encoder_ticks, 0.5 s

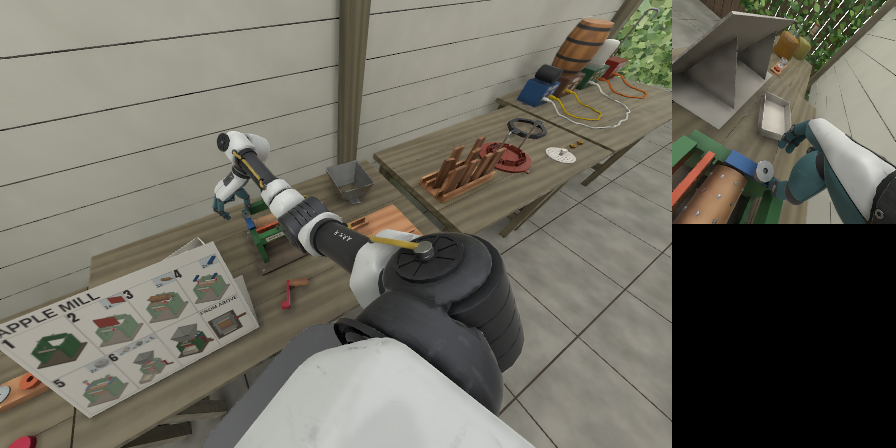R joints 51 13 53 47 -93 -71, 611 -241 926, 1 5 -100, 36 93 5, 46, tips 14 17 124, 24 78 125, 6 78 125, -10 40 66, -22 39 59. Torso joints 399. Base. Head -50 51. Camera 48 -63 1495, 39 -48 -79, -77 -64 1
2632,2194,2654,2581,990,1242,46,14,17,124,24,78,125,6,78,125,-10,40,66,-22,39,59,399,0,0,2048,1475,2631

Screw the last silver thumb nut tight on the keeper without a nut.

2566,2218,2775,2586,939,1282,48,15,16,124,24,78,125,6,78,125,-10,40,66,-21,39,59,399,0,0,2048,1476,2631
